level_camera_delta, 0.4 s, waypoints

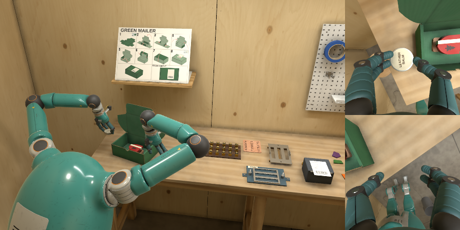R -92 907 1269, 13 98 14, 73 0 -68, 80, tips 0 -50 146, 12 48 147, -12 47 147. L -385 918 1537, 17 94 31, 80 6 -59, 43, tips 0 30 145, 12 -27 146, -12 -32 147. Base. Camera 1863, -1 47 88, 100 2 0

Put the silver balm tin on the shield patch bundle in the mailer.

R501500500500500500501t500499500i500500500m500500500 L617511451499486500485t500487497i500506499m500514497 B500500500
